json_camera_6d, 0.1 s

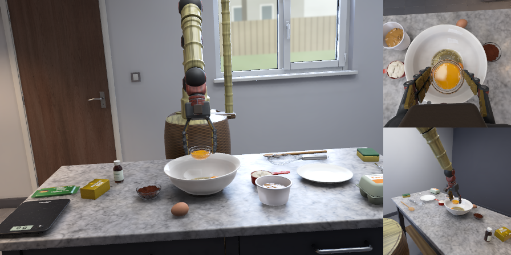R 33 83 1265, 6 99 -16, -100 7 0, 87. Camera 1401, -6 -97 -22
{"arm": {"position": [0.033, 0.083, 1.265], "rotation": [-0.013, -0.158, -0.987, -0.998, 0.066, 0.002], "gripper": 0.087}}

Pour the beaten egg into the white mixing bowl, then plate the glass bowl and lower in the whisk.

{"arm": {"position": [0.033, 0.083, 1.265], "rotation": [-0.013, -0.159, -0.987, -0.998, 0.066, 0.002], "gripper": 0.082}}
